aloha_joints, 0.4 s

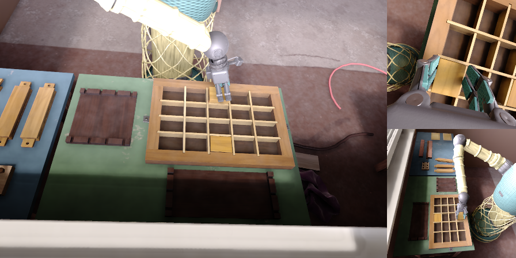R joints 115 26 55 120 96 41 9, 605 58 69, 7 31 -95, 98 -21 0, 63. Torso joints 652. Camera 1185 -270 836, -48 19 -86, 21 97 10
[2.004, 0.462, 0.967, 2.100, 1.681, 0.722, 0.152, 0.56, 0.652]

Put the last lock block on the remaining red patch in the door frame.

[1.993, 0.458, 0.956, 2.099, 1.660, 0.711, 0.163, 0.49, 0.652]
